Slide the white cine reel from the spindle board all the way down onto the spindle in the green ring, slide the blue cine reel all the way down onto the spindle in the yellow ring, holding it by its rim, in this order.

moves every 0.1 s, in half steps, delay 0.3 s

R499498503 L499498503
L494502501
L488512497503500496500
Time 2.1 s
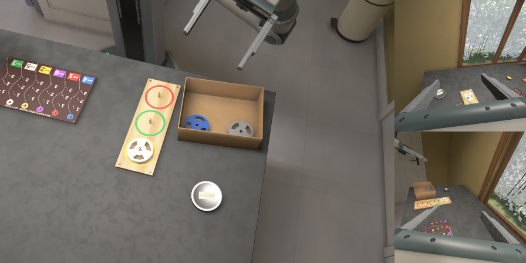C562 R378649388566542438433497426128e307694462 L517638373450538422414477545128e575689450

L471530490505502491500
L454552478510502484500
L433574468515504480500
L420594459517504476500
L412604456518506473500
L407610454519506471496
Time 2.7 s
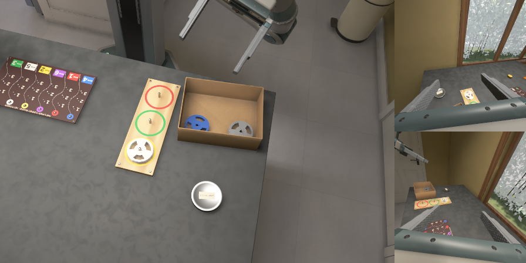C562 R378649388566543438433497426128e307694462 L514641371451541423413479545128e575688451

L407612454521506470500
L407612454519504471496
L413614458518504473500
L418614460516504474496e486270462
L427616464515504480500
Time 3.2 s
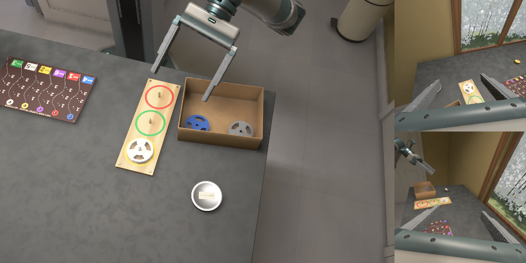C562 R378649388566543438433497426128e307694462 L498661362457558431412489546124e579675449

L433618468512504483495
L441620475510504488500
L450618480505504493496
L460608486
L469592491500502500497
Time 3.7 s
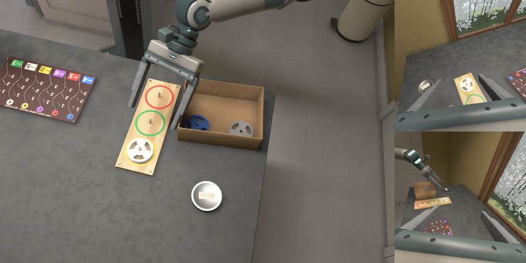C562 R378649388566543438433496426128e307694462 L483683354467572439411499546111e576636441

L477570493
L485548496
L490528498
hold
L496504502
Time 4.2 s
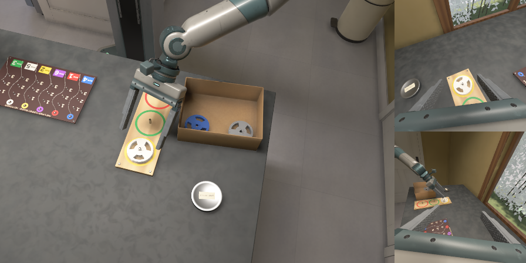C562 R378649388566543438433497426128e307694461 L475703350469575441412500548104e567627430

hold
L499500503
hold
hold
hold
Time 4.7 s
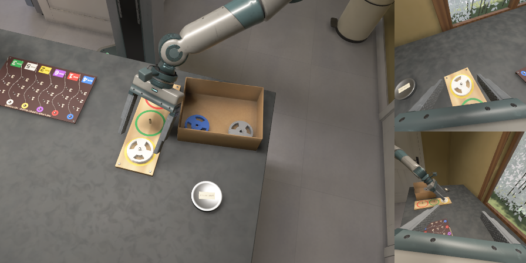C562 R378649388566543438433497426128e307694462 L474707350468574441412500548104e566627428

hold
hold
L498494505
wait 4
L497506499
L496516495
L494534492
L495546489
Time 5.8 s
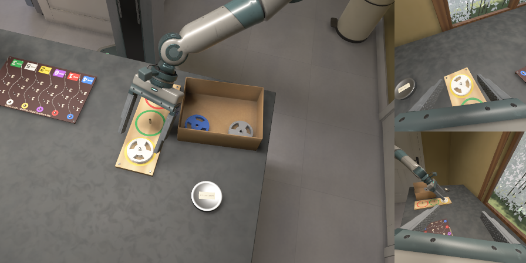C562 R378649388566543438433497426128e307694462 L474707350468574441412500548104e566627428

L496550491
L496542495
L497530499
L499520503
L499512503
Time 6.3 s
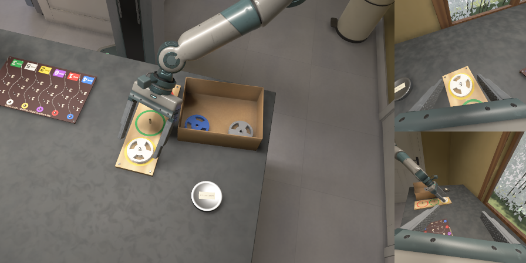C562 R378649388566543438433497426128e307694461 L473713348468575441412500548104e563629425

hold
hold
hold
L499498503
L499498503500500500460
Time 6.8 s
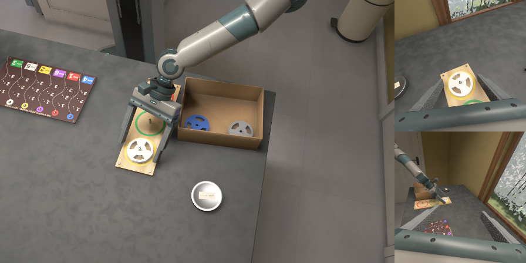C562 R378649388566543438433497426128e307694461 L473718348468574441412500548104e563631423

L499498503500500500460
L499498503500500500460
L499498503500500500490
L499492503500500500490
L499482503500500500490
L500466504
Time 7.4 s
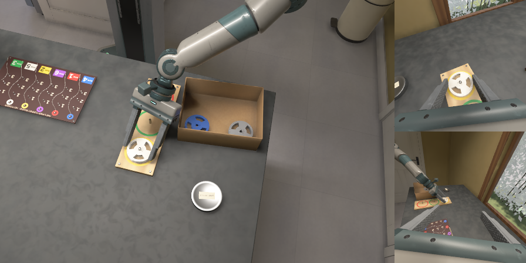C562 R378649388566543438433497426128e307694462 L473718348468574441412500548074e562631423

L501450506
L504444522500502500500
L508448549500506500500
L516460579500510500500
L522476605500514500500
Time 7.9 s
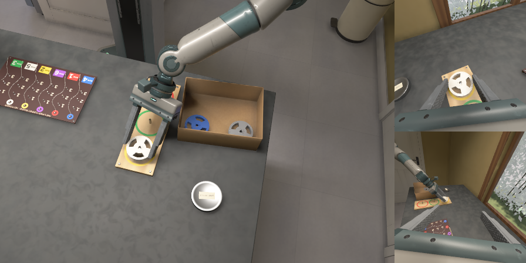C562 R378649388566543438433497426128e307694462 L473714348468574441412500548074e563630424

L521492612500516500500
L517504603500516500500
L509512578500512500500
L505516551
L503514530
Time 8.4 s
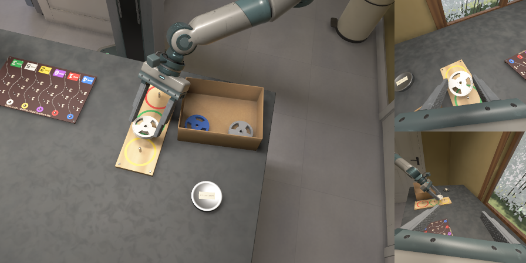C562 R378649388566542438433497426128e307694461 L477708363464574443416500554074e574639438

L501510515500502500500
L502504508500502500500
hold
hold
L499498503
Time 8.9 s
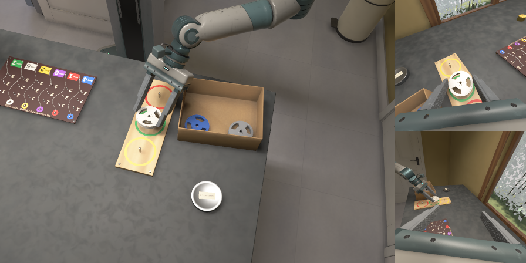C562 R378649388566543438433497426128e307694462 L478711372461574445418500558074e580657446

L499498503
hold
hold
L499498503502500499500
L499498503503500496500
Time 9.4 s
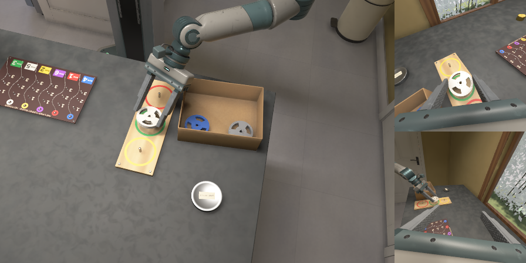C562 R378649388566543438433497426128e307694462 L478711372461574446419500558074e580658447

L499498503505500496500
L499500503506500495500
L502500504508500494500
L502500504508500494500
L502500504510500493500
L500500504510500493500
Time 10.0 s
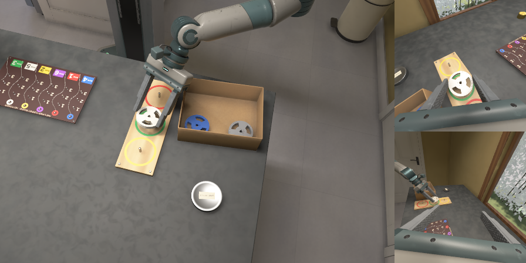C562 R378649388566543438433497426128e307694462 L478711372463576447419500558074e579653445

L499500503510500493500
L499500503509500491500
L499500503507500492500
L499500503508500494500
L500500504
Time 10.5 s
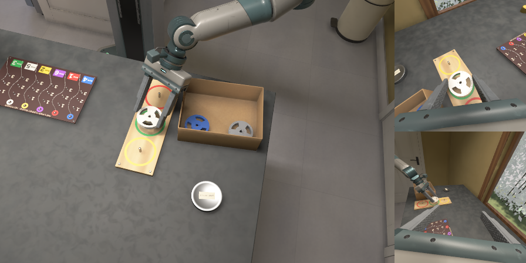C562 R378649388566543438433497426128e307694462 L478712372466581452419500558074e577643441

L500502504
L500504504
L499506503
L499508503
L499508503499500498500
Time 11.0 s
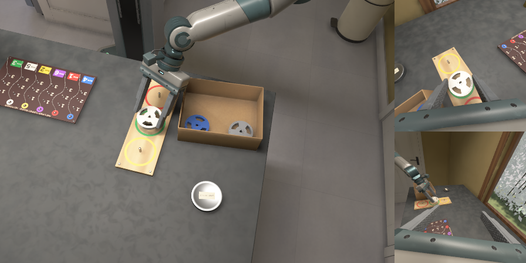C562 R378649388566543438433497426128e307694462 L478713372469584456419500558074e574636437

L501510502
L499512503
L499512503
L499512503
L499512503
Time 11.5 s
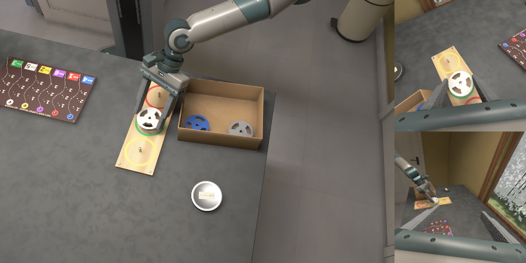C562 R378649388566543438433497426128e307694462 L478714372469584456418501558074e573635437

L499512503
L499512503
L499508503
L499506503
hold
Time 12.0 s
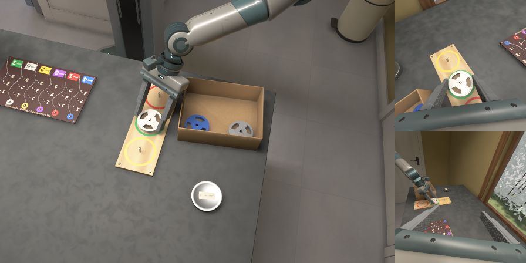C562 R378649388566543438433497426128e307694462 L478718372469584456418501558074e573635436

hold
hold
L502500504500500500514
hold
hold
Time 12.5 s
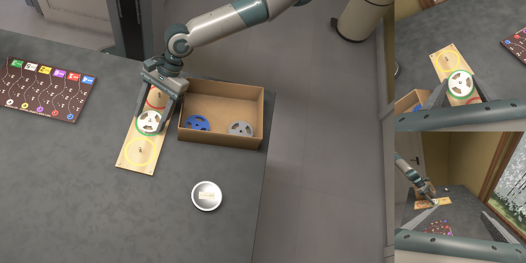C562 R378649388566543438433497426128e307694462 L478719372469584456419501558074e573636435

L499498503
L499496503
L500484504
L501466506
L508436512502500499500
L514410515502502499500
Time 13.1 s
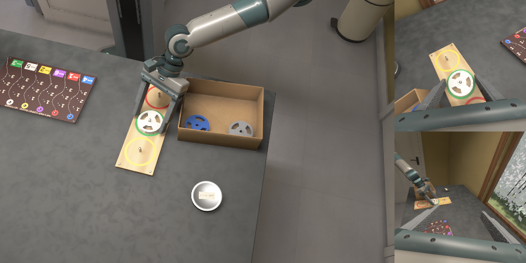C562 R378649388566543438433497426128e307694462 L478719372469584456419501558088e573636435

L533388517506504495500
L553382517511510490500
L581398516518516482500
L604422514526524476500
L622448512532528474500
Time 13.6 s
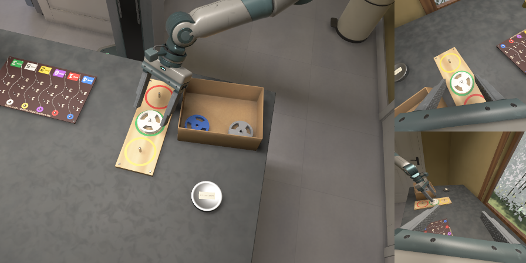C562 R378649388566543438433497426128e307694462 L480708373469585457419501558088e576639441

L630470510533530473497
L631500510532528474500
L626528508528524475500
L601562507521518479500
L570588506514510484500
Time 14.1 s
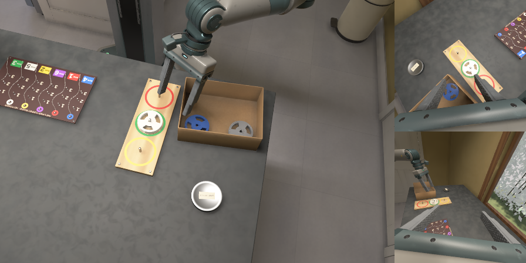C562 R378649388566543438433497426128e307694462 L499693375477594474428501569085e579647445

L540596505
L518590505e502552508
L508568503501500497500e502534508
L502546504e500520504
L502524504e498510501
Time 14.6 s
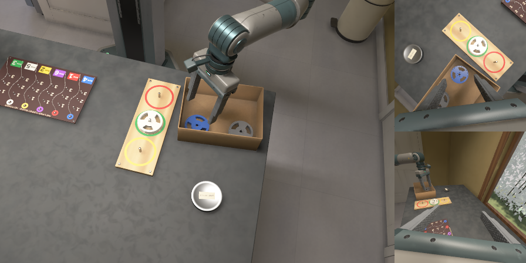C562 R378649388566543438433497426128e307694462 L517704375486598489437499577085e580659445

L500512504e501500502
L500506504e500498500
hold
hold
L499498503
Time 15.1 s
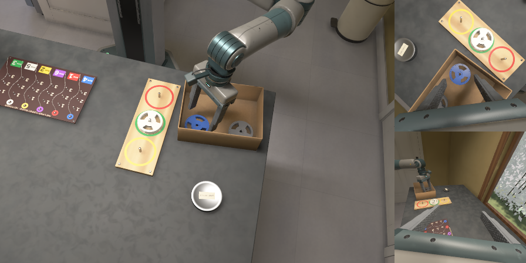C562 R378649388566543438433497426128e307694462 L518714375487599490437500577085e579664446

hold
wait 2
L499508503
L496518502
L493532499
L492536497
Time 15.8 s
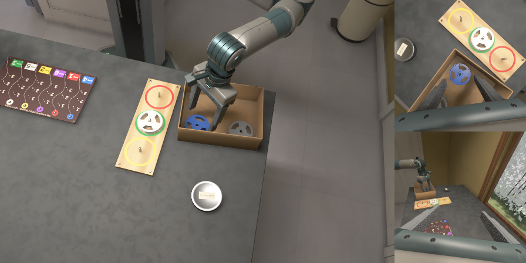C562 R378649388566543438433497426128e307694462 L518714375487599490437500577085e579665447

L494532496498500501500
L495522498
L497514499
hold
L498502501
